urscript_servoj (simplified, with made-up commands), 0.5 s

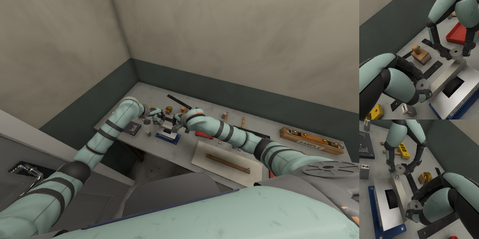R joints 26 32 -45 118 45 -90 88, 409 -62 109, -3 25 -97, 99 10 0, 16, tips 13 23 104, 18 51 105, 3 53 105. L joints 35 20 -35 92 73 -82 28, 455 8 109, -19 -17 -97, -70 72 0, 17, tips 13 -24 104, 17 -54 106, 4 -54 105. Torso joints 373. Base. Head -12 53. Camera 76 -15 644, 57 -12 -81, -20 -98 0
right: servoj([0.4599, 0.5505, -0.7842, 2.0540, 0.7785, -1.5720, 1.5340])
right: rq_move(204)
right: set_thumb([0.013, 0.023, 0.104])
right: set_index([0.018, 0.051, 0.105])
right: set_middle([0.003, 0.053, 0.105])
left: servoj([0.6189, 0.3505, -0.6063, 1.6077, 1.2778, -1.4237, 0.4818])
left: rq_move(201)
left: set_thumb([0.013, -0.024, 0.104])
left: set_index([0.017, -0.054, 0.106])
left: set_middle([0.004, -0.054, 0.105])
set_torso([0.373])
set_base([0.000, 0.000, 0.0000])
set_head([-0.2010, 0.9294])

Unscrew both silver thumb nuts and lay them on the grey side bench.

right: servoj([0.2444, 0.6328, -0.8010, 2.2769, 0.6445, -1.6270, 1.6399])
right: rq_move(252)
right: set_thumb([0.014, 0.041, 0.099])
right: set_index([0.017, 0.042, 0.102])
right: set_middle([0.004, 0.045, 0.102])
left: servoj([0.4535, 0.5081, -0.5608, 1.8757, 1.3703, -1.4888, 0.4784])
left: rq_move(248)
left: set_thumb([0.015, -0.044, 0.098])
left: set_index([0.017, -0.040, 0.101])
left: set_middle([0.004, -0.048, 0.103])
set_base([0.000, 0.000, 0.0001])
